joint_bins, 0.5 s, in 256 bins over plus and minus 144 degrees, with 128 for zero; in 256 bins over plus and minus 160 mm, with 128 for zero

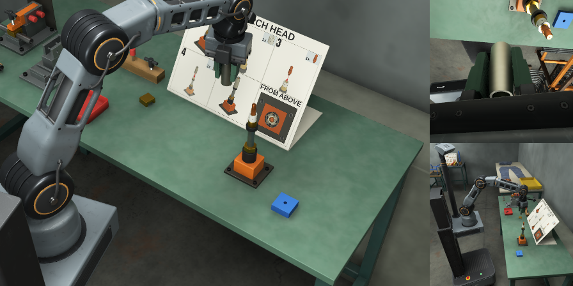R joints 30 26 78 0 76 149, 497 -252 306, 0 0 -100, 1 -100 0, 26. Torso joints 513. Base. Camera -646 -593 1261, 67 21 -71, 33 -94 3

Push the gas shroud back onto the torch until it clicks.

134 134 122 128 128 122 0 128 128 128 128
